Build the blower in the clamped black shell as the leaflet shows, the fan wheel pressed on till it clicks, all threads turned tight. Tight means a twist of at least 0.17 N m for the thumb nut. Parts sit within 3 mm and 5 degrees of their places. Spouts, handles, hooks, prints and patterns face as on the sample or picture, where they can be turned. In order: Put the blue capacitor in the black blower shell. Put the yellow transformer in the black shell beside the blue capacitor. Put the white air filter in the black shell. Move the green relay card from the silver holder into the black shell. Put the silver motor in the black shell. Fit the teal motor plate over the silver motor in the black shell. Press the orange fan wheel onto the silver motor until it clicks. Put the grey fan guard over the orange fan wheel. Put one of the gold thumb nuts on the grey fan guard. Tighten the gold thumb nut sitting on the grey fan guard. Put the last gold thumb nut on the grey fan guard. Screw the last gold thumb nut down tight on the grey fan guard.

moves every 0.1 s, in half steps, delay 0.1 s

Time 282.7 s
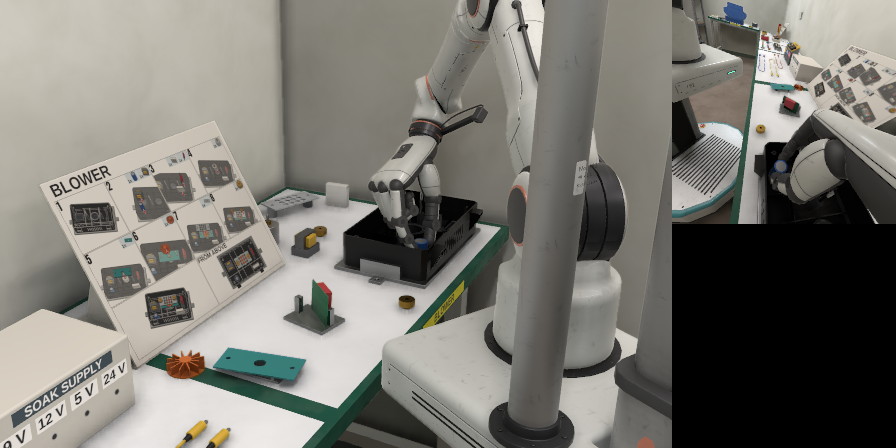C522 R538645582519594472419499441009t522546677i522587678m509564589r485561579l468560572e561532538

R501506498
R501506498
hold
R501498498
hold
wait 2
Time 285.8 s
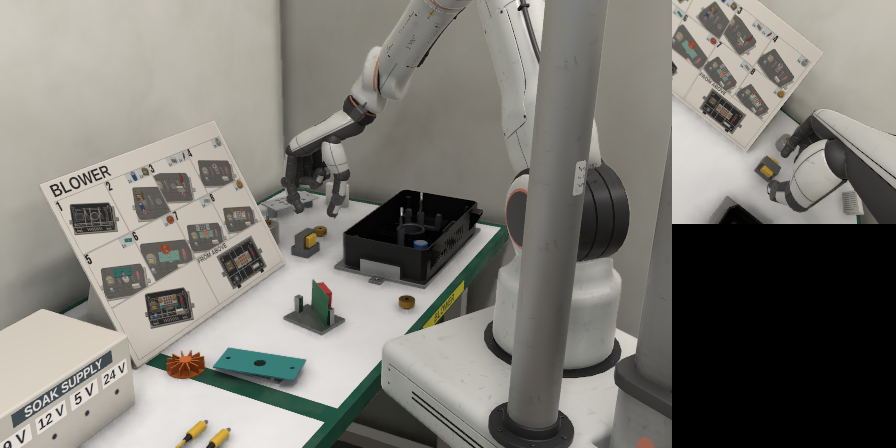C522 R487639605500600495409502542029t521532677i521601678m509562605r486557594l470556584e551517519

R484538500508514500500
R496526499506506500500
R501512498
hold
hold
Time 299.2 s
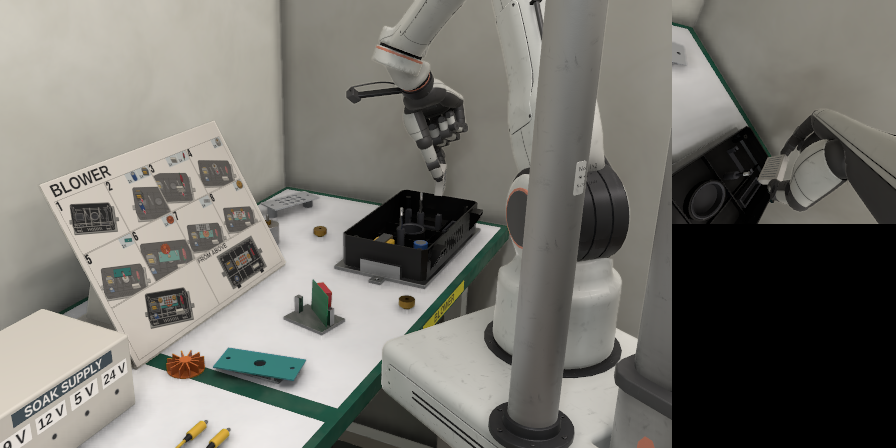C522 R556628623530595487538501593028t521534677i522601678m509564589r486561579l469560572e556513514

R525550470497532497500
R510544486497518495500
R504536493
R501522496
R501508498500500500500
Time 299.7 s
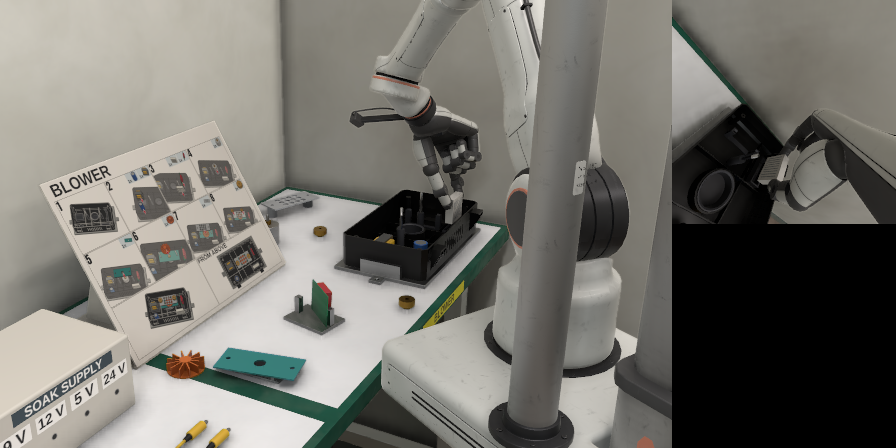C522 R558637621530594482549501587028t521534677i522601678m509564589r486561579l469560572e553517520

hold
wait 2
R501504498500498500500
R501508496
R501510496502498501500
R501510496
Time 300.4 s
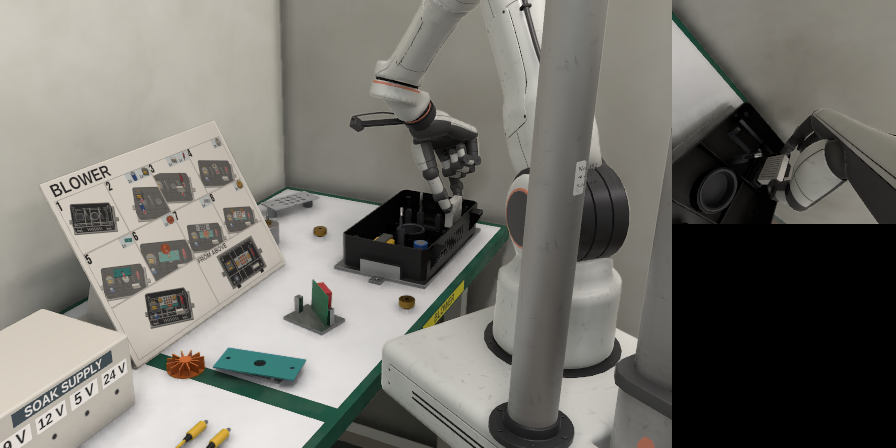C522 R558639620530594483548501588028t521534677i522601678m509564589r486561579l469560572e553517520

R501510498
R500508500
R501508498
R501508498
R502510499
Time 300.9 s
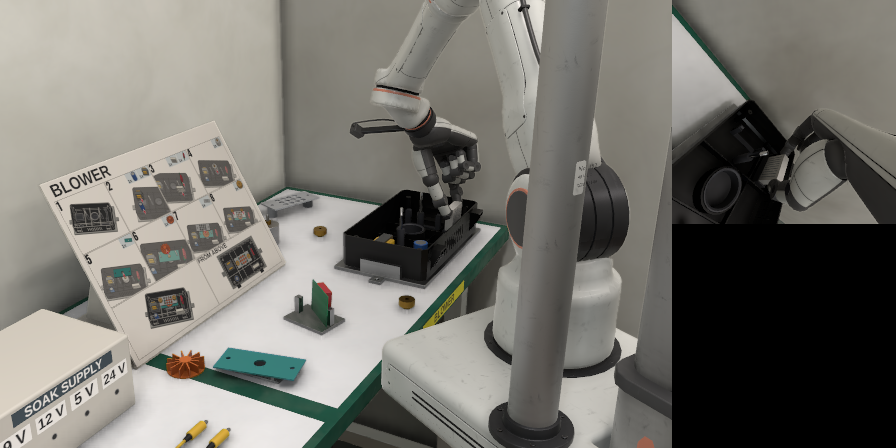C522 R558642620530594483547501588028t521534677i522601678m509564589r486561579l469560572e553518521

R502510499
R501510498
R501510498
R501506498
R501506498
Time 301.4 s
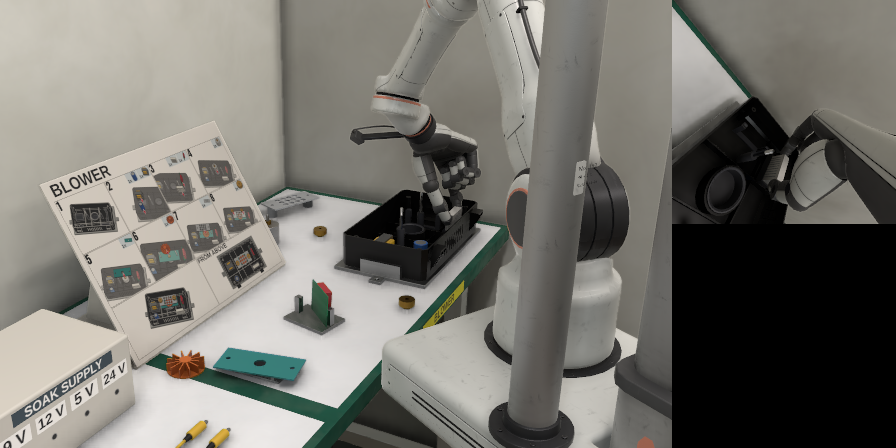C522 R558645620530594484547500588028t521534677i522601678m509564589r486561579l469560572e553519522

hold
R501498498
hold
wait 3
Rt503515497i501485497
Rt502512498i501488498
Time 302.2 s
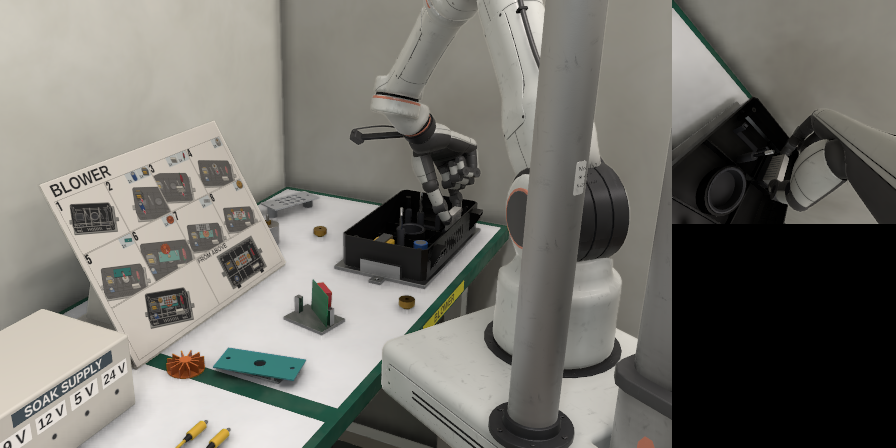C522 R558645621530594484547500588028t521534677i522601678m509564589r486561579l469560572e553519522

R502500499t501505499i501495499
R502502499t500499500i501500500
Ri500501500
R501498498t500499500i500502500
R501484498t500498500i500502500
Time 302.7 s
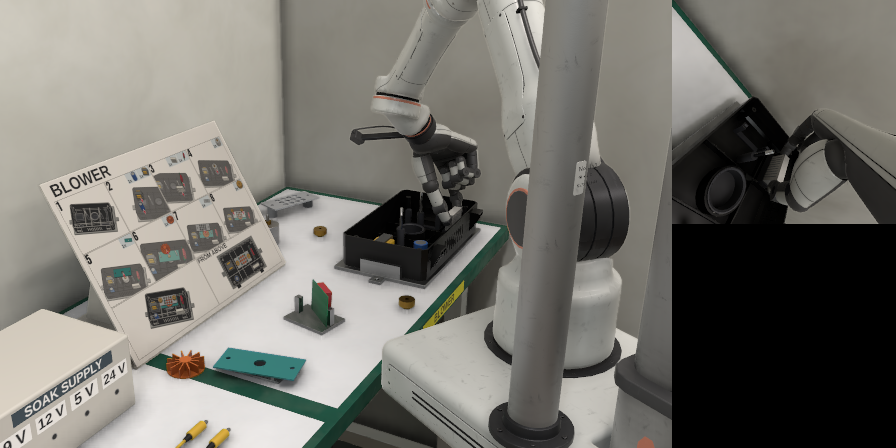C522 R558645621530594483547501588031t521531677i522603678m509564589r486561579l469560572e553519523

R501470498t500497500i500503500
R494456492502504501500i500503500
R483448485502506501500t500497500i500501500m500499504r500499502l500499502
R456450463505510504500i500499500m500499508r500495505l501497507
R428456438507516504500m500499508r500497508l501498505
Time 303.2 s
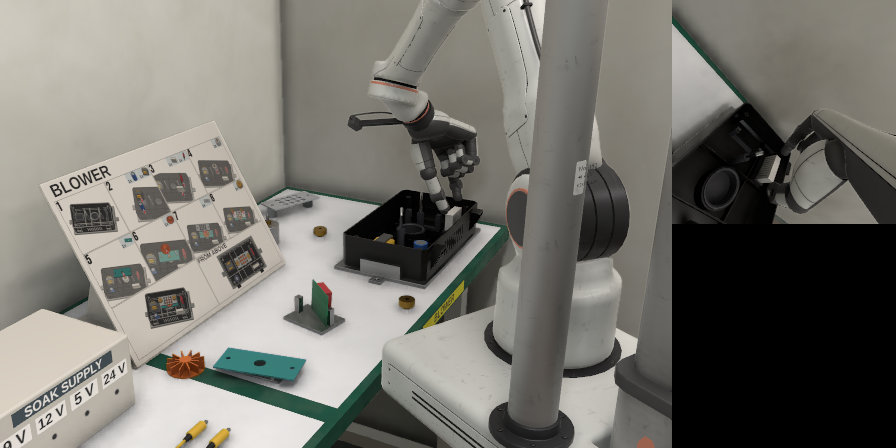C522 R554634617528595485551499586036t521528677i522606678m509563593r486559582l469558575e553514515

R412466419509520505500t501500500m500500509r500499505l501498507
R412476413509520505500m500499508r500500503l501499506
R414484407509522505500m500499507r500500503l501498504
R417488404509522505500m500500503r500500503l501500502
R418492400509522505500m500500502r500500503l501500502
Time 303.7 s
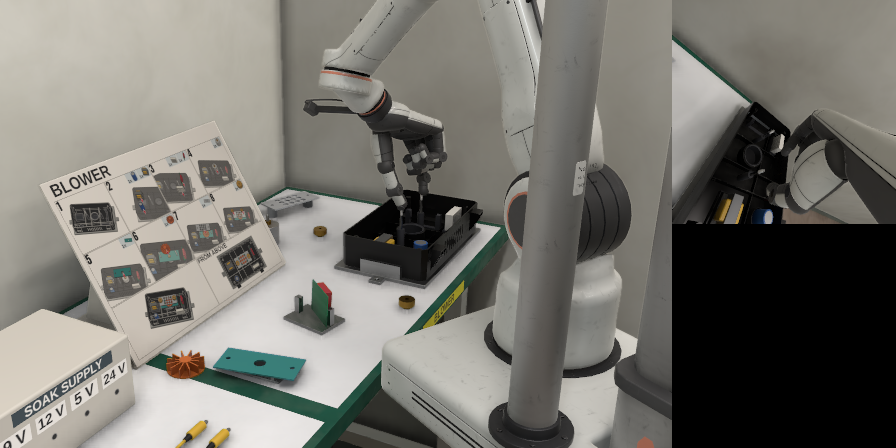C522 R532628596522597491566492575035t521528677i522605678m509562604r486557589l470556583e547509502

R420496399510522503500r500500503
R424500394510524503500r500500503
R428502393510524503500r500500503
R431506391510524503500
R431510391510524503500
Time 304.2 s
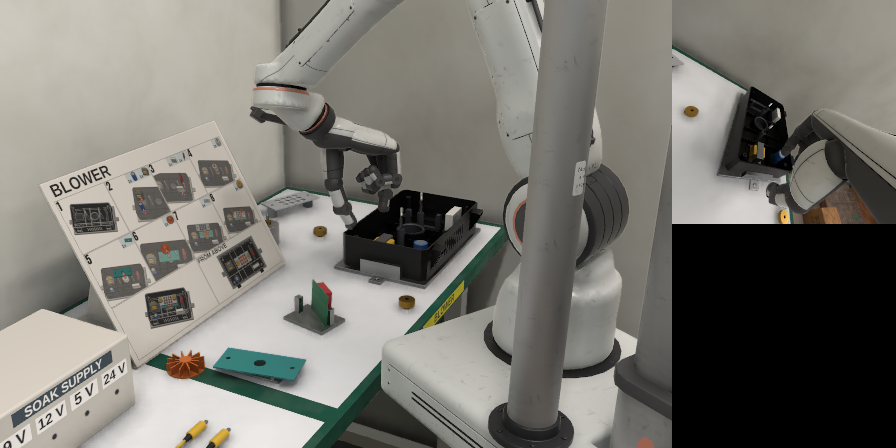C522 R511627569519598499580485558035t521528677i522605678m509562606r486557594l470556585e539508493

R433516390510524501500
R440522394510524501500
R454526410508520500500
R468526435504516499500
R485526463502510501500
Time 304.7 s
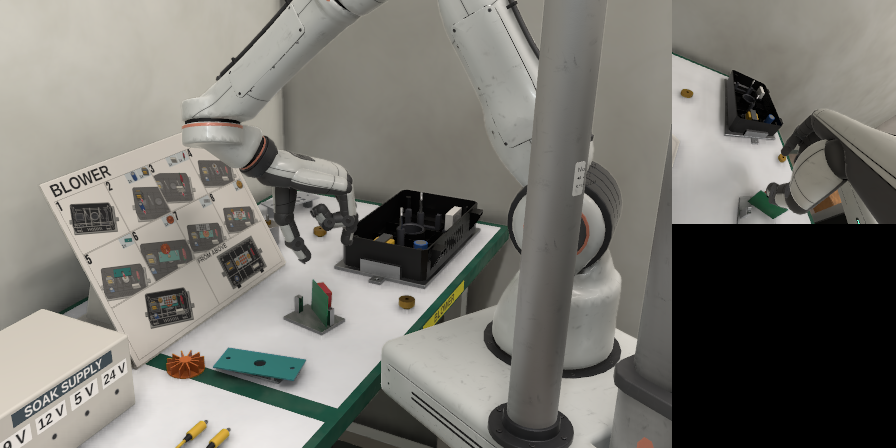C522 R494633541521598508590478537035t521528677i522605678m509562606r486557594l470556585e527513488

R496526484
R501516496
hold
hold
hold
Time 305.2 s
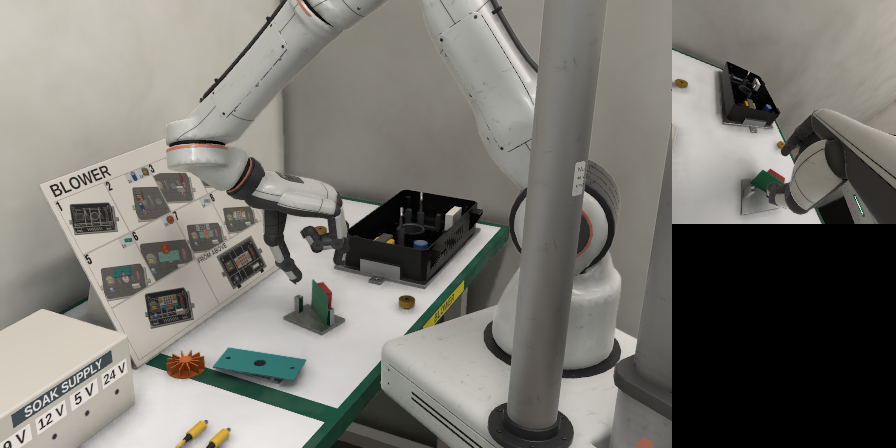C522 R493637539520598508591478535035t521528677i522605678m509562606r486557594l470556585e524514488

hold
hold
hold
R504500501
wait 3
R506512500498502506500t500506500i500495500
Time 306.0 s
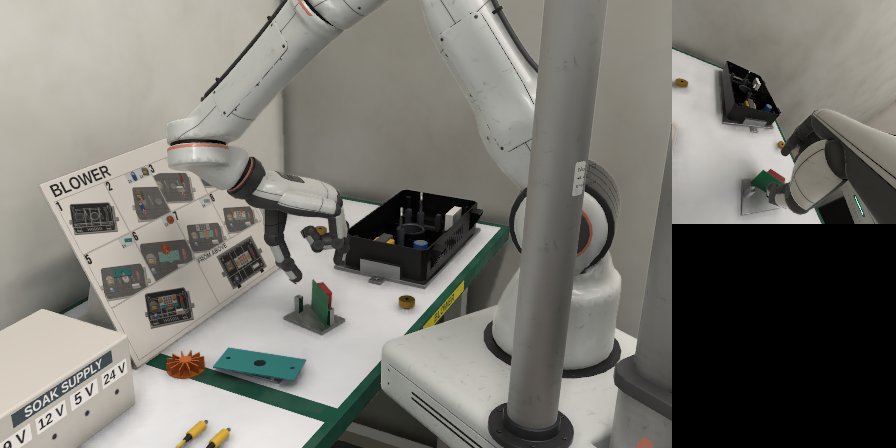C522 R493637539520598507591479535035t521528677i522605678m509562606r486557594l470556585e524514488

R510526501497502510500
R510532501498500508500t500505500
R506530500
R504524501t500506499i500494499m500500498r500500498l500500498
R504518501t500501500i499499500m500501500r499500500l500499500
